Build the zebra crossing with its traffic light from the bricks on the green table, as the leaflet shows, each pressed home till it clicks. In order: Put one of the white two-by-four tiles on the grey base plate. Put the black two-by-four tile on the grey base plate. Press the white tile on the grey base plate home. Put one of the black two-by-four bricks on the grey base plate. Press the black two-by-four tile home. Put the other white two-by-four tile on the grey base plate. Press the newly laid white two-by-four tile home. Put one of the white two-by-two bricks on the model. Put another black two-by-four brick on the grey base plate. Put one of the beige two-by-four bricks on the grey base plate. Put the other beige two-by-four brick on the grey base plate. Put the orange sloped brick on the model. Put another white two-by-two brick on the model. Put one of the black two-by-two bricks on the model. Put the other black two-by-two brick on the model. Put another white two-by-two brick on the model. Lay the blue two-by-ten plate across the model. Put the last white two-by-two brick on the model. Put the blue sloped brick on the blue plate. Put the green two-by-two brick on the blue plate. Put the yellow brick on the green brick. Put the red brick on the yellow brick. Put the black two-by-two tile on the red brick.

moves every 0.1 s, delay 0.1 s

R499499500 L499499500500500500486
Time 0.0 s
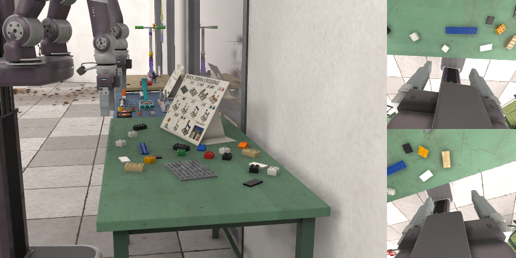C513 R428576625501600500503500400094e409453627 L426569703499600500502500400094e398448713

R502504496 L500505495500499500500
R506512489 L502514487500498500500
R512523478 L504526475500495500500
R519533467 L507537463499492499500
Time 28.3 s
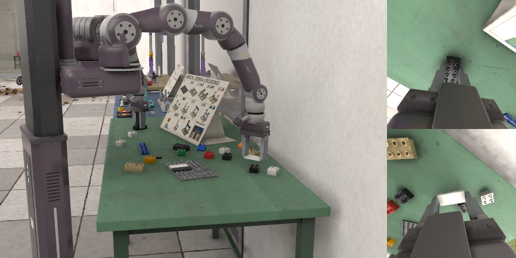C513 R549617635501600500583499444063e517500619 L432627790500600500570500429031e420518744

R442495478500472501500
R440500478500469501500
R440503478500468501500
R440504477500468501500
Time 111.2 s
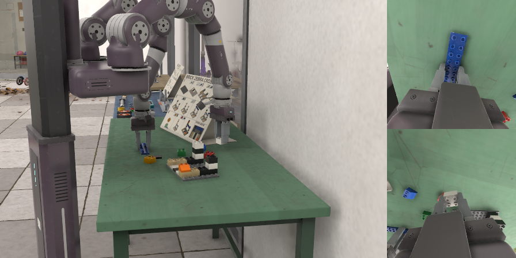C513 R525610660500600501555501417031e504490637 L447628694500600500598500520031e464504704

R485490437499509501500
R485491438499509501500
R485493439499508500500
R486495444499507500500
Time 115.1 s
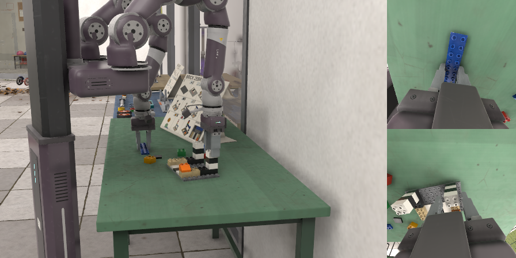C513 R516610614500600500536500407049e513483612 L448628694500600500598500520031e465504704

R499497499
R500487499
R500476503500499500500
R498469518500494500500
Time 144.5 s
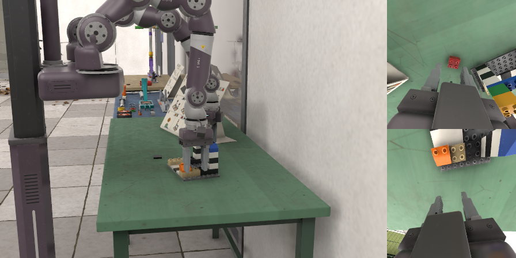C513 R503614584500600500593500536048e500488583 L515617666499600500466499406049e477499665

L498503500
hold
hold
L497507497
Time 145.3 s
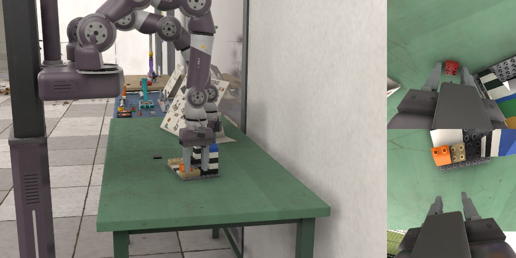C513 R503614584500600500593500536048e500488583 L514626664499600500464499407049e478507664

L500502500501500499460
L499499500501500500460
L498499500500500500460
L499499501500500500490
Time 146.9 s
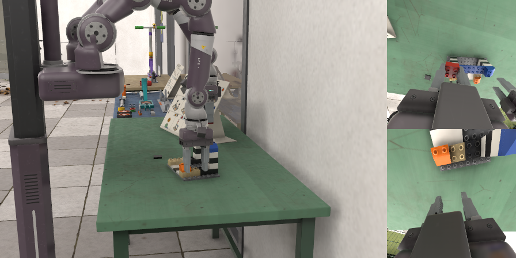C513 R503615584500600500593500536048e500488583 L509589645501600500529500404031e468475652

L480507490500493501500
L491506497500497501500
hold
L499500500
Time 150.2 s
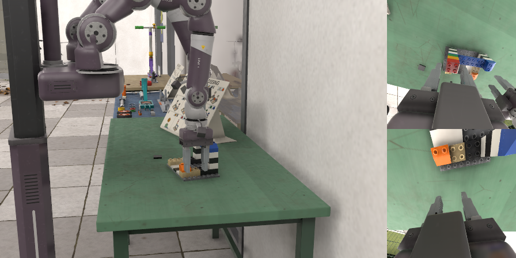C513 R503615584500600500593500536048e500488583 L502589643500600500535500406049e466474650

L455491527500505500500
L450503530500507500500
Re499500500 L451514531500507500500e498498518
L454524529500507501500e505509519
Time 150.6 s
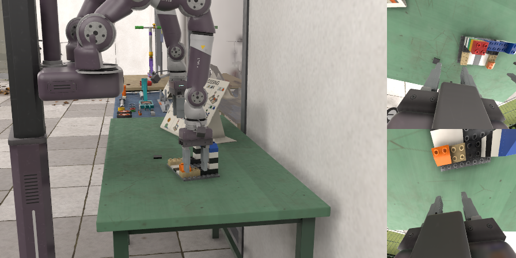C513 R502614584500600500593500536048e500488583 L481588657501600500525499403049e459464658

L460535525501508501500e511524517
L468543520501508500500
L477548513500507500500
L486549508500505500500
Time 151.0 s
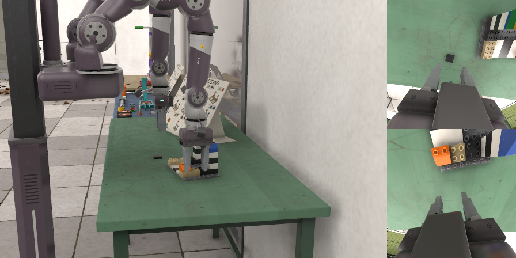C513 R503614584500600500593500536048e500488583 L467604665500600500515500401049e463473664

L493538504501503500500
L496525501501502500500
L498512500500502499500
L499503500
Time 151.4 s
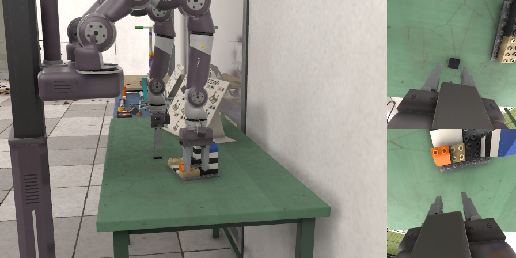C513 R503614584500600500593500536048e500488583 L465619666499600500510500400049e469491667

hold
hold
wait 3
L500499499
hold
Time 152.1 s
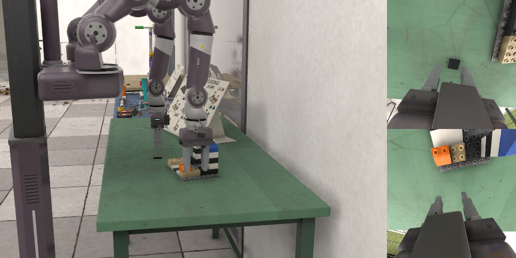C513 R503614584500600500593500536048e500488583 L465619666500600500509500400049e469491667

hold
hold
L498509497500501500500
L496518494500502500500
L497520496500502500500
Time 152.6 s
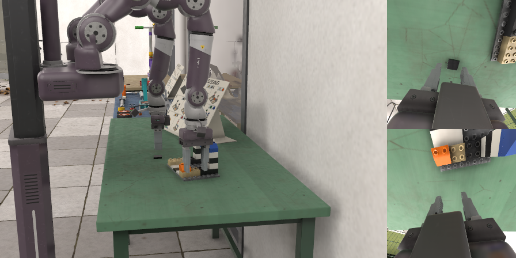C513 R503614584500600500593500536048e500488583 L465621666500600500509500400049e470493666

L499518499
L499511500
L499503500500500500460
L499499500500500500460
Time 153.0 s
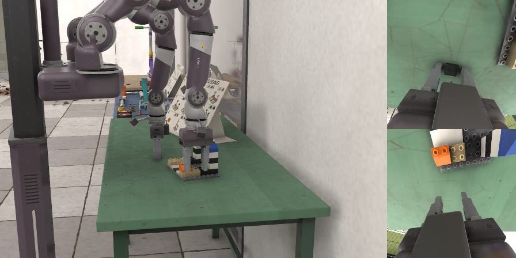C513 R503614584500600500593500536048e500488583 L464628664500600500507500400049e471501665

L499499500500500500468
hold
L499498500
L499489500
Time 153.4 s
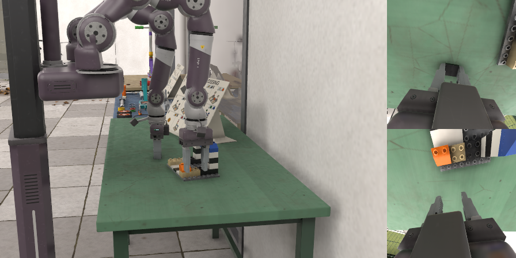C513 R503614584500600500593500536048e500488583 L464628664499600500507500400031e471501665

L500477500
L503463498500498500500
L507452495500495500500
L515449490500493500500
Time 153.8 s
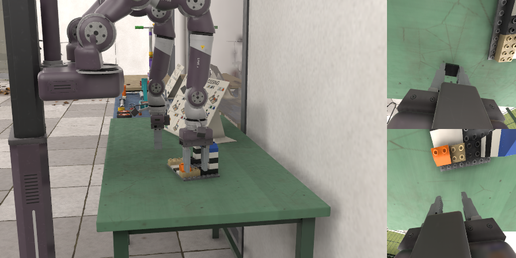C513 R503614584500600500593500536048e500488583 L466616664500600500509500400031e469491664

L524451486500492500500
L533456481499492501500
L539462478499491501500
L544467475500491500500
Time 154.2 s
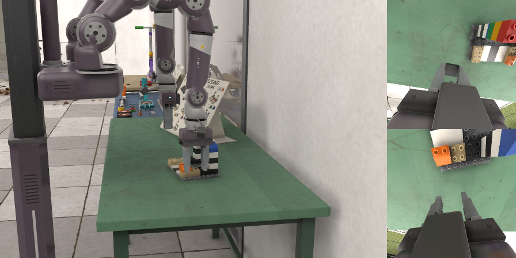C513 R503614584500600500593500536048e500488583 L478596657500600500521500402031e463471659

L546473474500492500500
L546480473500493500500
L542487475499494499500
L528500484499496499500
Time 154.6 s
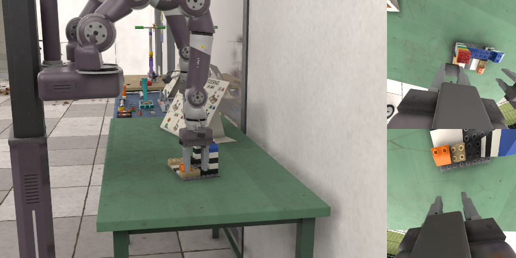C513 R503614584500600500593500536048e500488583 L498585646499600501533501406031e463467652

L513511493
L504509498
hold
hold
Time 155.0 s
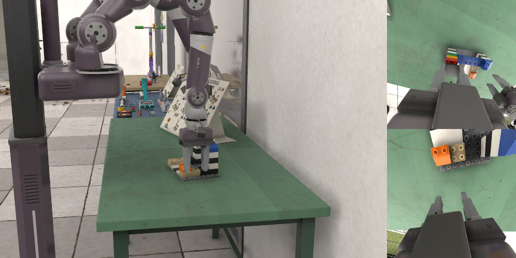C513 R503614584500600500593500536048e500488583 L504588642500600500535500406031e466472650

hold
L499500500
L499502500
L498505500500499500500
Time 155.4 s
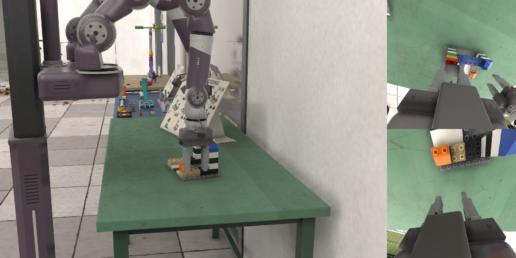C513 R503614584500600500593500536048e500488583 L504589642500600500535500406031e466472650

L498506501
L499504501
L500502501
L500501501
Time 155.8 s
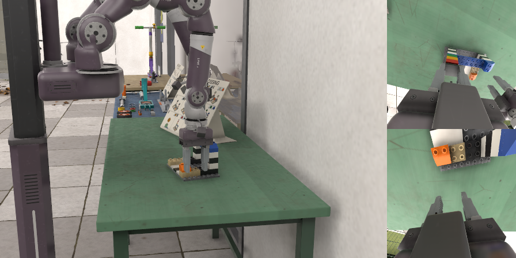C513 R503614584500600500593500536048e500488583 L504591642500600500536500407031e467474649

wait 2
L499499501
L499498501
L498498501500501500500
hold
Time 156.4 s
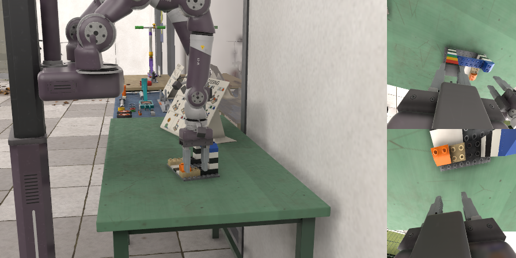C513 R503615584500600500593500536048e500488583 L504591643500600500536500407031e467474650

L499500500
L499501500
L499501500
hold
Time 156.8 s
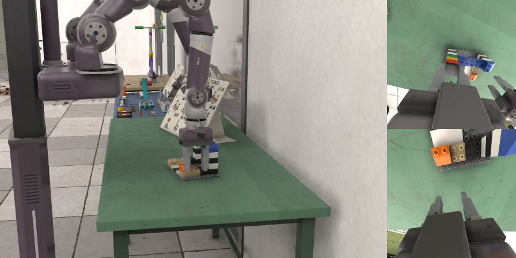C513 R503614584500600500593500536048e500488583 L504591643500600500535500406031e467474650

L499500501
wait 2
L499503500
L499505500
L499507501
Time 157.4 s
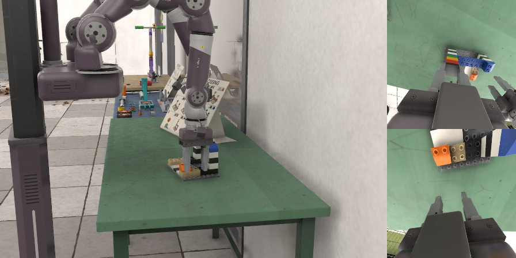C513 R503614584500600500593500536048e500488583 L504591643500600500535500406031e467474650

L499508501
L499506500
L499507500
hold
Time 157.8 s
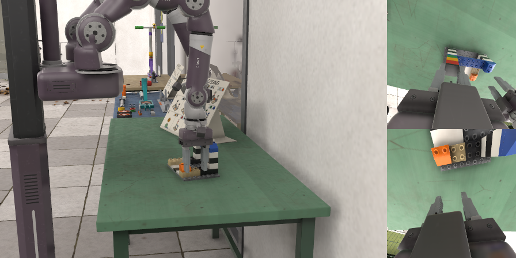C513 R503614584500600500593500536048e500488583 L504592643500600500535500406031e468475650

hold
R497497490 L499503501
R495495478 L499500501500500500517
R491492465 L499499500
R487489453501500500500
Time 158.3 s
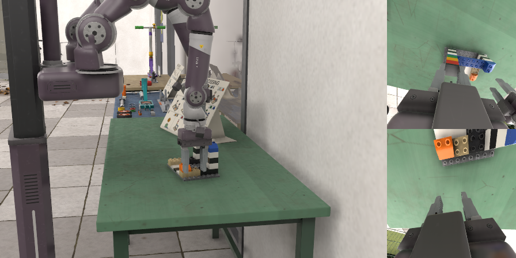C513 R502614579500600500593500536048e500487578 L504592643499600500535500406039e468475650

R486488447
R485489445 L498497501
R485489447 L497488503
R487490451e483491455 L493478507e496492502
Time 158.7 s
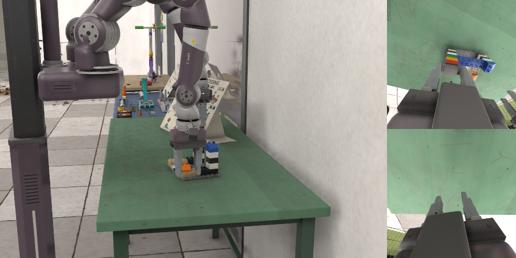C513 R497609556500600501593499536048e496483555 L504592643500600500535500406048e468475650

R490492463 L479478522
R493494475 L464482539
R497496488 L456489547
L455494549
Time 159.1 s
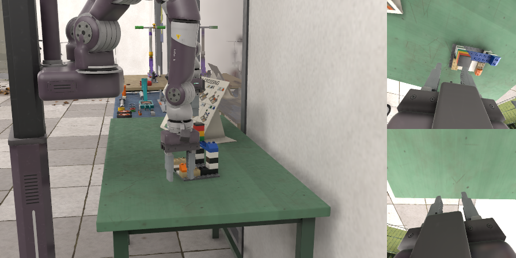C513 R492606539500600501593500536048e489479539 L495583652500600500535500406048e461465656

L456498549
L458502545
L468507533
L479510520
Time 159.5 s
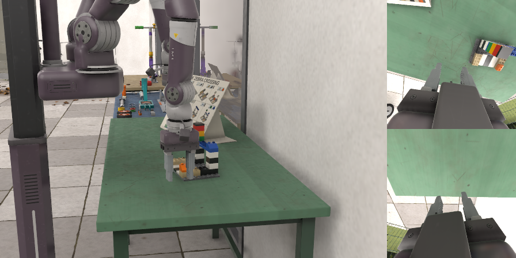C513 R492606538500600500593500536048e488479539 L477582672500600499535499406048e453458669

L489508510
hold
R499499500 L499500501501500500500
hold
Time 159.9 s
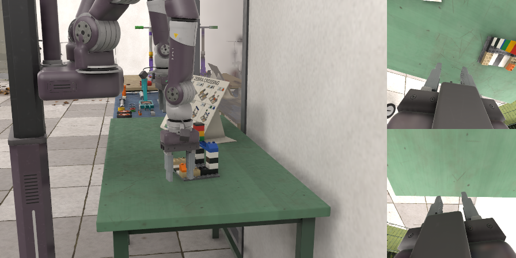C513 R492606538500600500593500536048e488479539 L471585677500600499535500406048e453460674

hold
hold
hold
R499499501 L498500501
hold
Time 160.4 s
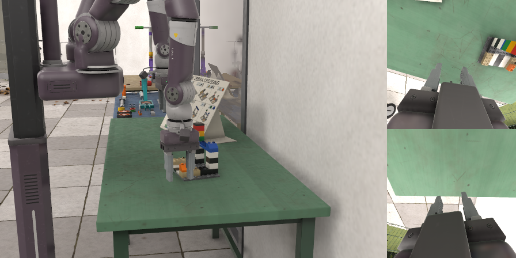C513 R492606538500600500593500536048e488479539 L472585677500600500535500406048e453460673

hold
L499499501
hold
hold
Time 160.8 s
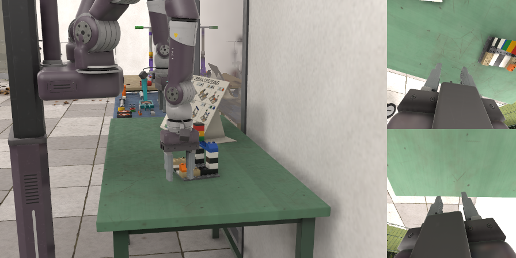C513 R492606538500600500593500536048e488479539 L471585677500600500535500406048e453460674

hold
hold
hold
hold
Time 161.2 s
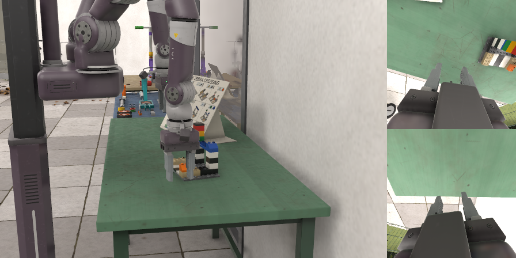C513 R492606538500600500593500536048e488479539 L471585678500600500535500406048e453460674

done
